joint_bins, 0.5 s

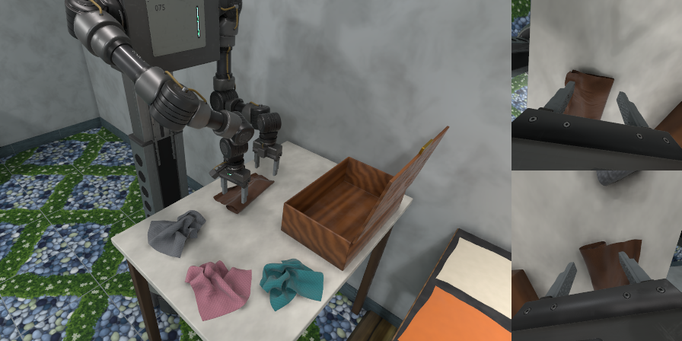R joints 67 -1 -117 78 -59 -18 71, 420 -23 65, 0 0 -100, -99 -15 0, 78. L joints -3 -3 -5 102 -20 -100 -58, 386 188 65, 0 0 -100, 99 15 0, 78. Torso joints 945. Base. Camera 1098 -664 822, -55 61 -57, 72 69 4

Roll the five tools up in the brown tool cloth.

126 125 127 117 129 133 122 153 131 130 128 120 128 134 129 143 128 128 128 128
